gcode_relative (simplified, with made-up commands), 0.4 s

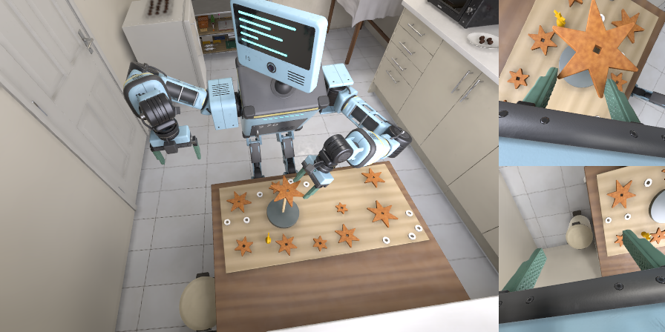R 392 -407 1152, 0 0 -100, 0 100 0, 110. L 486 2 991, 10 -48 -87, -97 -23 1, 67. Base. Camera 899 -219 1769, -57 4 -82, 14 99 -5

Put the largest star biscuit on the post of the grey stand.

T2 G91 G1 X-2.5 Y-4.6 Z-5.9 A0.0 B0.0 C0.7 S58.9
